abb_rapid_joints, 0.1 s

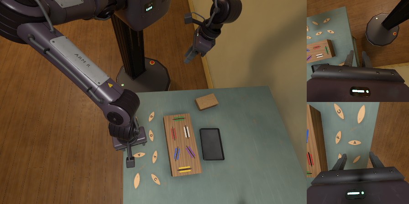R joints -37 128 13 94 -53 20 148, 502 -462 74, 12 -7 -99, -46 -89 1, 71. L joints 136 11 -120 101 -37 49 -130, 406 -74 201, -18 -28 -94, -57 81 -13, 26. Torso joints 636. Camera 599 -457 698, -27 27 -92, 68 73 2
T_ROB_R: MoveAbsJ [-36.6,128.1,13.0,94.3,-53.2,20.3,148.4], vmax, fine, tool0;
T_ROB_R: g_MoveTo 70.8;
T_ROB_L: MoveAbsJ [135.8,10.8,-119.9,101.2,-37.1,48.5,-130.2], vmax, fine, tool0;
T_ROB_L: g_MoveTo 26.2;
Set_torso [636.0];

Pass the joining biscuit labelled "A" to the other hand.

T_ROB_R: MoveAbsJ [-45.2,130.6,16.8,87.3,-50.0,20.1,152.8], vmax, fine, tool0;
T_ROB_R: g_MoveTo 67.8;
T_ROB_L: MoveAbsJ [133.2,13.2,-118.3,100.7,-37.1,47.6,-125.2], vmax, fine, tool0;
